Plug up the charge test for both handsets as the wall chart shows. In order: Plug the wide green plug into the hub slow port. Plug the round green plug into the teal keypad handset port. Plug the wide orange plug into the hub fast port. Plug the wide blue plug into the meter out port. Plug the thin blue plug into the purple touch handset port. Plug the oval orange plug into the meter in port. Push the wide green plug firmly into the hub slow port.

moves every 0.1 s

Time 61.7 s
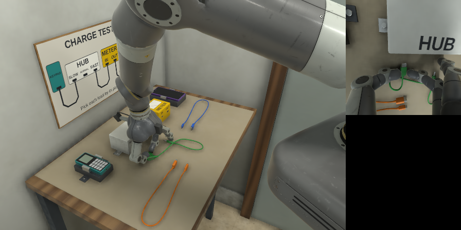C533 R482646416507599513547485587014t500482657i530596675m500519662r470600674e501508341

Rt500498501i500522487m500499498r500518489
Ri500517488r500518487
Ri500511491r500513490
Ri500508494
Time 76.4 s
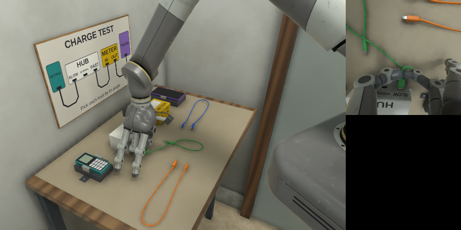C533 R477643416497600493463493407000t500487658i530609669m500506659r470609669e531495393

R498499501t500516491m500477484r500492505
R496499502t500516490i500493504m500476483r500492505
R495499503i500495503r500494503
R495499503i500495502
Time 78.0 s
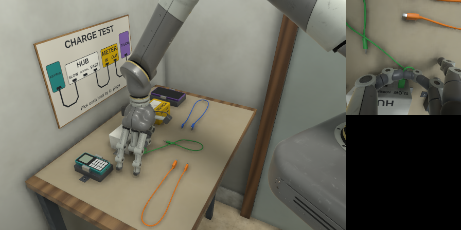C533 R476643417497600493463493408000t500489657i530594676m500505659r470595676e531496393

R500499500t500511493i500508497m500483488r500508496
R500500500t500501498i500519490m500498497r500517491
Rt500494500i500523487m500509501r500523486
Rt500493500i500519487m500511501
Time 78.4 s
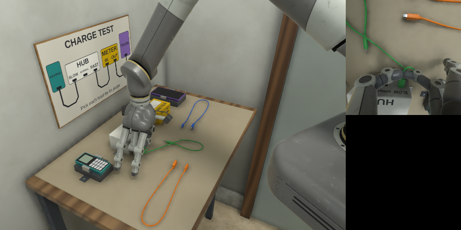C533 R476642417497600493463493407000t500487657i530610668m500508659r470609669e531495393

Rt500493500i500515489m500510501r500514489
Rm500507501r500509493
Rt500498500m500502500
Rt500500501m500499500r500503497
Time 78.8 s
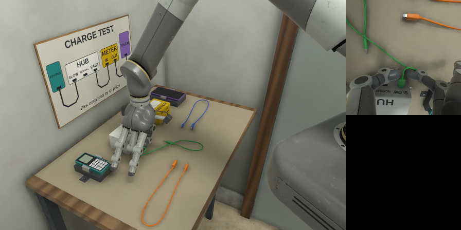C533 R476642417497600493463493407013t500481657i530624658m500518660r470623658e531495393

R502498499r500501499
R504496499t500503500m500497500
R507492500t500504499i500499501m500495498r500499501
R512490502t500502500i500500499m500498500r500501500
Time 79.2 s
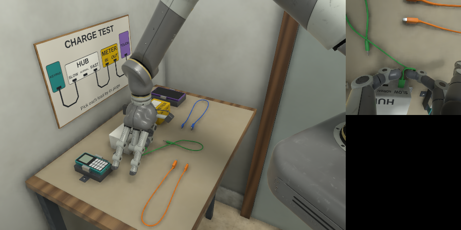C533 R477641417497600493463493407010t500482658i530624657m500516660r470625657e532493393

R521489509499501501500t500504498i500497502m500494497r500497503
R528491517498503501500t500499500i500501499m500501501r500501500
R533496525498504500500t500500501
R533501527498504500500t500499501
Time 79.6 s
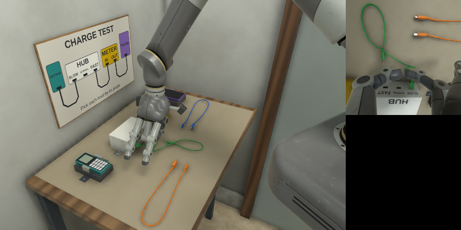C533 R487637422496600492460491409006t500485657i530624657m500514660r470624657e541489397

R527507525498503500500e515504516
R520512520499502500500r500502498
R512513512
R505510505
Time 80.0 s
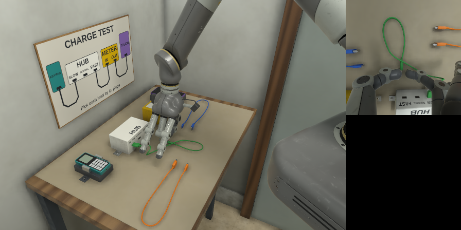C533 R498641432496599490457489411007t500484658i530625657m500515660r470623659e546492403

hold
R500501501
hold
R500500500
hold
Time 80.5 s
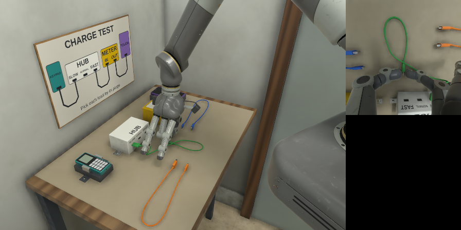C533 R498643432496599490457489411007t500484658i530625657m500515660r470623659e546493404

hold
hold
R500503500500498500500
R499506499500497500500
R500508499
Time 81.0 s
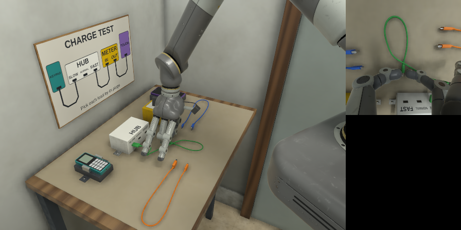C533 R498644432496599490459489410007t500484658i530625657m500515660r470623659e545494404

R501508499500499501500
R502507499
R502504499500500500500
R503501498
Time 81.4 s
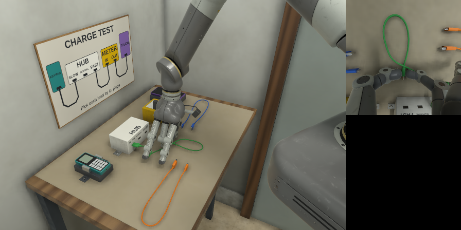C533 R499647432495599490460489409007t500484658i530625657m500515660r470623659e545496405

R504500497
R504500498
hold
hold
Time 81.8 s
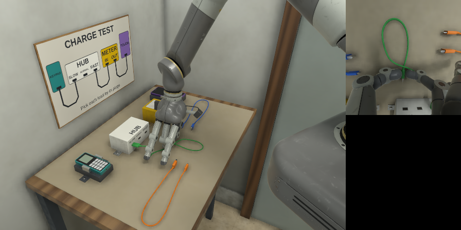C533 R500647431495599490459489409007t500484658i530625657m500515660r470623659e546495405

Rt500504500m500496500r500502498
Rm500495500
Rt500505500m500495500
Rt500502498i500499501m500495497r500502498
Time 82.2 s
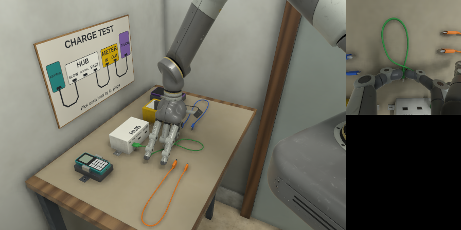C533 R500647431495599490459489409003t500486658i530625657m500513661r470622659e546495405

Rt500503498i500496503m500494496r500500499
Ri500495505r500499500
Ri500495505
R501498500i500496503r500502499
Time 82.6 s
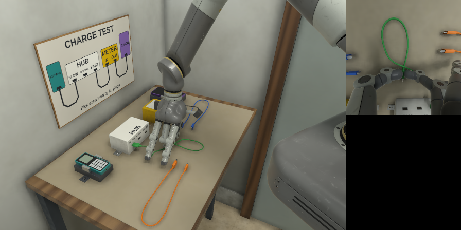C533 R500647431496599490459489409002t500486658i530621660m500512660r470617663e546495405

R501496500i500498501
R500492500
R500490500t500504498m500493497r500500499
R500490500i500505496r500497502
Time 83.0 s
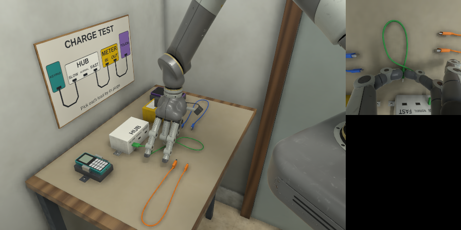C533 R500643431496599490459489409002t500486658i530614666m500511660r470619661e547493404

R500491500t500505497i500505496m500492496r500495504
Ri500504497m500491496r500495504
hold
R500500501t500507496m500490494r500496503
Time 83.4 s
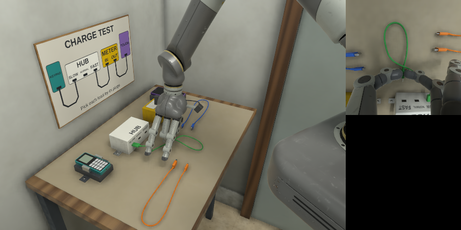C533 R500641431496599490460489409002t500486658i530617664m500511660r470614665e547491403

hold
Rt500508495i500499500m500488493r500497502
hold
R498497499t500509495i500499501m500487493r500497502
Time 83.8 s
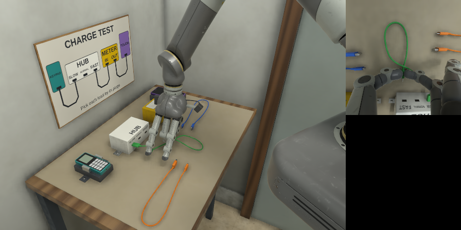C533 R500641431496599490459489409002t500486658i530613667m500511660r470611667e548491403

R494491497m500486492
R488485492t500510494i500503498m500485491r500497502
R482481485
R477482478501501499500t500511493m500484490r500497501
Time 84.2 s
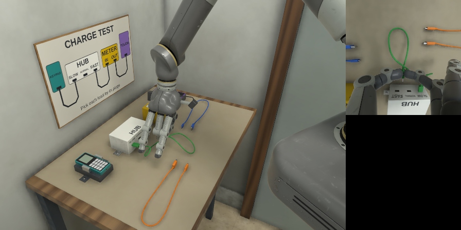C533 R495636428495599490460489409001t500486658i530615665m500511660r470609669e546488400

R475484473i500499501m500483490r500497501
R475488469501502499500
R476492467502502499500t500512493m500481489r500498501
R476495466503502499500
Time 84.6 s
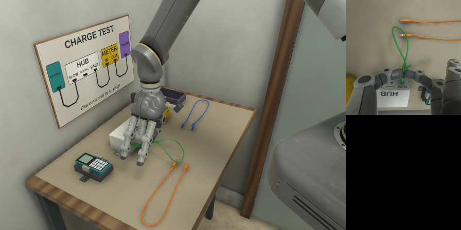C533 R483630413497600493456493410001t500486659i530614666m500511660r470606670e539483389

R475497466503502499500t500513492i500499501m500480488r500498502e478496471
R476500466502502499500t500513491m500480486r500498502e478500472
R476503466502502499500
R476507467502502499500t500514490i500498501m500478485r500497502
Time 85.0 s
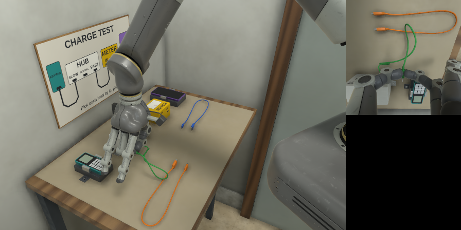C533 R472630398498600497453497412001t500486659i530612667m500511661r470604672e530483377

R475510468502502499500
R477514474502501499500
R480517481t500515490i500502499m500477484r500498501
R485516489501501500500t500516489i500503498m500476483r500498501
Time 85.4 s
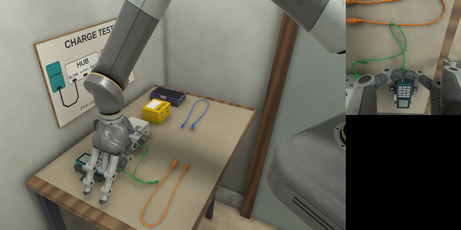C533 R462637387500600499452499412001t500486659i530607671m500511661r470601673e520488370

R492512496
R497508499m500475482r500497501
Rt500517488i500501499m500474481
Rr500497501
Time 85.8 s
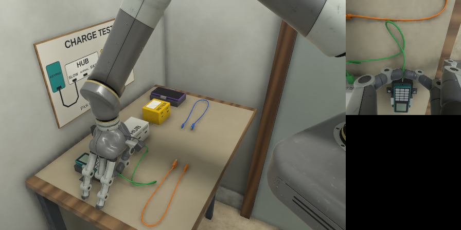C533 R461640387500600500451500413001t500486659i530606671m500511660r470598675e517492369

Rt500518488r500497501
hold
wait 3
R498500501
R497500502
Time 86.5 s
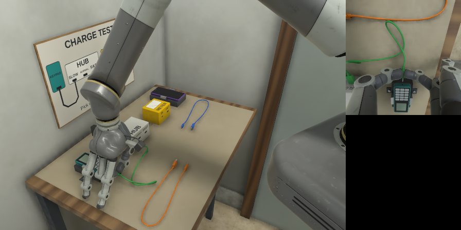C533 R460640387500600500451500413001t500487659i530604673m500511661r470596676e517492369

R497500502
R498500501
R498500501
R498500501
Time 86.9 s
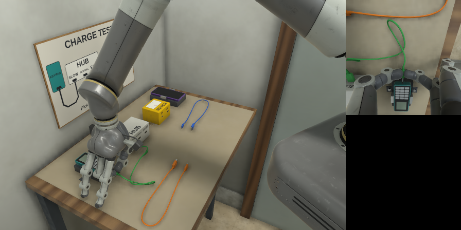C533 R459640388500600500451500413001t500487659i530604673m500511661r470596676e517493369

hold
R498499501
R497499502
R496500502
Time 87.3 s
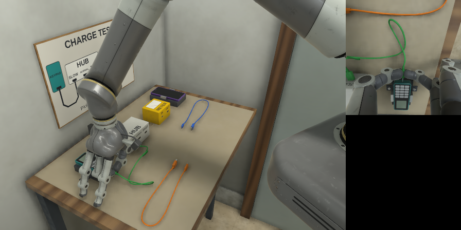C533 R458640388500600500451500413001t500487659i530604673m500511661r470596676e517493370

R496500502
R496500502500499500500
R495499503
R494499503
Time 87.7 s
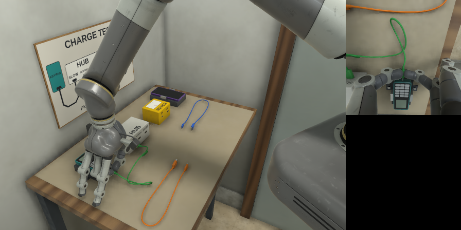C533 R457640389500600500452500412001t500487659i530604673m500511661r470596676e516494370

R493499503
R494499503
R493499504
R491499505
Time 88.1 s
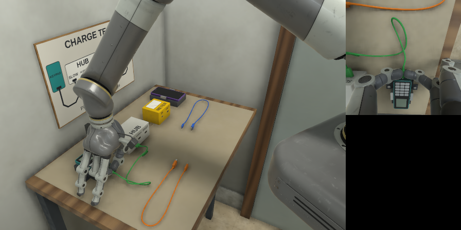C533 R456640390501600499452500412001t500487659i530604673m500511661r470596676e515495370

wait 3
R495499503
hold
R494499503
R493499504
hold
